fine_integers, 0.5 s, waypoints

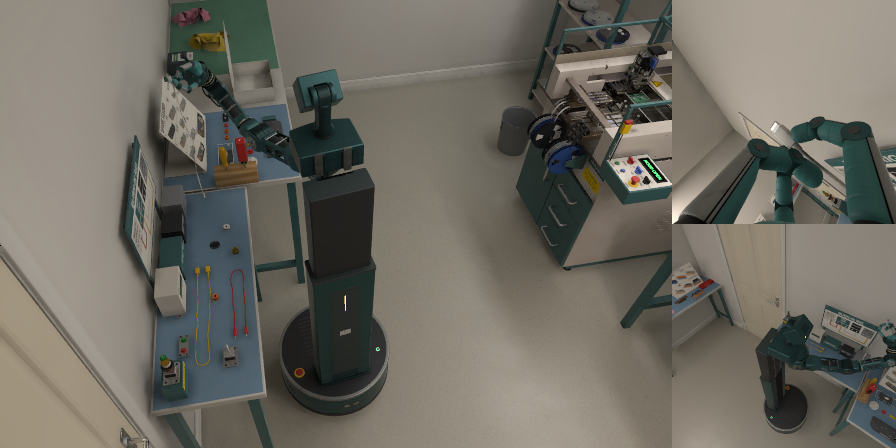R 497 417 1521, -51 77 38, -21 32 -92, 27, tips 0 30 106, 15 9 137, -15 9 136. Base. Camera -1234 347 2606, 63 -19 -75, -30 -95 -1
49713,41659,152094,-11431,-3449,5072,2677,0,2977,10618,1524,880,13650,-1531,884,13596,0,0,0

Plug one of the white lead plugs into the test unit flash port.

49707,41656,152103,-11430,-3450,5072,2284,0,2904,10694,-1364,-813,10620,1283,-724,10650,-4,0,-1
